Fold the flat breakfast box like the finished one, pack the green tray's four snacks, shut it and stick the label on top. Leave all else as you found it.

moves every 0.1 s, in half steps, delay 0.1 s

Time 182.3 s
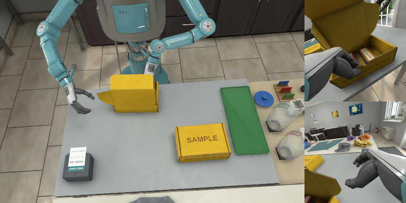C558 R412753405576564489485500401056t515511624i521582626m504582625e351724501 L473779454462592500502501600000t516460623i521449625m506448623e559734508

R544522491500502500500
R548524500
R536522513
R521516531
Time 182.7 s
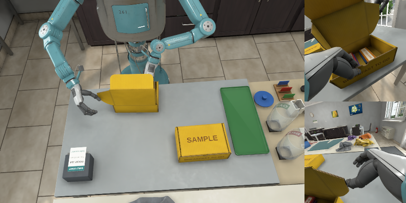C558 R420756405576564488484500401056t515511624i521582626m504582625e354725500 L473779454462592500502501600000t516460623i521449625m506448623e559735508

R515512546
R510514554
R514516552
R525516545
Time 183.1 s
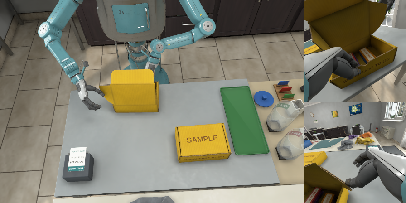C558 R423759415576564488484500401054t515513624i521582626m504582625e350728505 L473779454462592500502501600000t516460623i521449625m506448623e559734508

R533512537t500497501
R543502521t500496501
R550494506t500501500i500498500m500497500
R546488493t500504500i500492500m500495500
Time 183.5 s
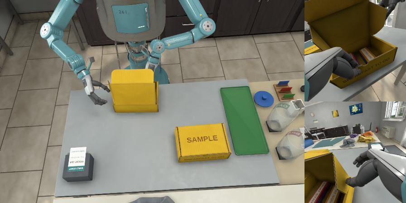C558 R429760422575564488484500401052t515515625i521582626m504582625e350732509 L473779454462592500502501600000t516460623i521449625m506448623e559734508

R538488489i500495500m500495500
R530490487t501503500i500495500m500495500
R526492485t502502500i500496500m500495500
R522492487t502502500m500499500
